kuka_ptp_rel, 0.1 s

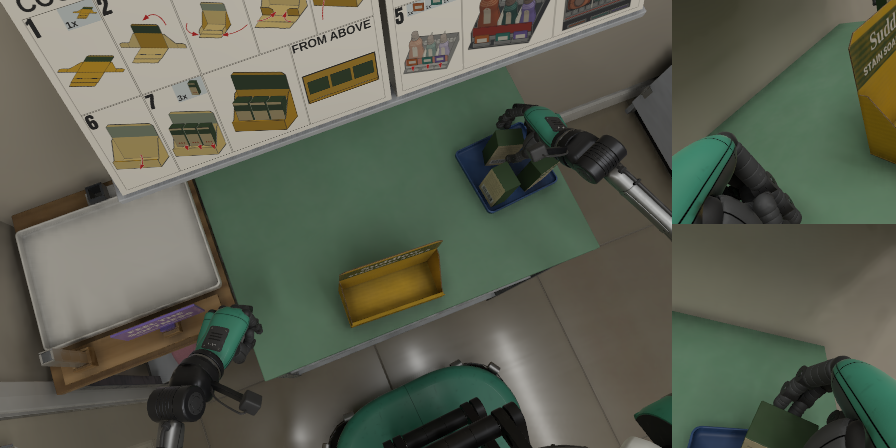R joints 34 55 -29 95 45 -54 50, 596 -325 93, 17 30 -94, 94 -33 6, 54, tips 15 12 125, 24 81 126, 6 81 125, -10 40 66, -22 39 60. L joints 54 84 -63 111 109 -37 -19, 459 260 120, -4 -30 -95, -83 55 -14, 0, tips 21 -44 80, 18 -47 124, 6 -44 74, -10 -40 66, -23 -39 60. Torso joints 270. Base. Camera 327 168 1134, 24 -11 -97, -42 -91 0

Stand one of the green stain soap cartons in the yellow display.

R: GRIP(44.5)
R: SET_thumb({thumb_x 0.0, thumb_y 1.0, thumb_z 0.0})
R: SET_index({index_x 0.0, index_y -1.0, index_z 0.0})
R: SET_middle({middle_x 0.0, middle_y -1.2, middle_z 0.0})
